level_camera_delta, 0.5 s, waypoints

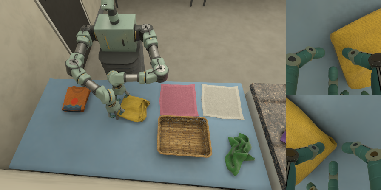R -250 971 417, 0 100 0, -99 0 10, 35, tips 0 -26 147, 22 13 147, -22 13 147. L -223 969 545, 0 100 1, 100 0 -10, 36, tips 0 26 147, 22 -13 147, -22 -13 147. Base. Camera 1835, -6 87 49, 100 7 0

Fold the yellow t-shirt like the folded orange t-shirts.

R494526512500516500499i500500500m500500500 L506524512499516500499i500500500m500500500 B500500500
